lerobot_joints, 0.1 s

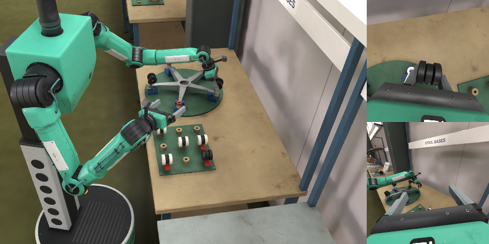R joints 14 6 1 129 71 -75 137, 519 -86 434, 44 90 -7, 89 -42 19, 110. L joints 24 37 -8 81 -140 76 -4, 682 492 142, 45 -3 -89, -7 -100 0, 45. Torso joints 858. Base. Camera 713 -1177 1329, -10 75 -66, 99 16 3
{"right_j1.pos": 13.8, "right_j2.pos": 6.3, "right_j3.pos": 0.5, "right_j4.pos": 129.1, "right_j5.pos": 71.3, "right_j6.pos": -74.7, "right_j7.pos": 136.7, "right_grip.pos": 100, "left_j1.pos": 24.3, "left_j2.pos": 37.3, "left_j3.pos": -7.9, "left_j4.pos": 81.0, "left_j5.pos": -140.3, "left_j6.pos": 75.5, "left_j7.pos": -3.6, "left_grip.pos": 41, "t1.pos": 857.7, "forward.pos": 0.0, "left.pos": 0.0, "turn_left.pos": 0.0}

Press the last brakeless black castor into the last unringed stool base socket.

{"right_j1.pos": 13.7, "right_j2.pos": 6.3, "right_j3.pos": 0.6, "right_j4.pos": 129.0, "right_j5.pos": 71.4, "right_j6.pos": -74.6, "right_j7.pos": 136.6, "right_grip.pos": 100, "left_j1.pos": 25.9, "left_j2.pos": 38.1, "left_j3.pos": -6.6, "left_j4.pos": 75.2, "left_j5.pos": -138.6, "left_j6.pos": 73.4, "left_j7.pos": -8.6, "left_grip.pos": 27, "t1.pos": 858.5, "forward.pos": 0.0, "left.pos": -0.2, "turn_left.pos": 0.0}
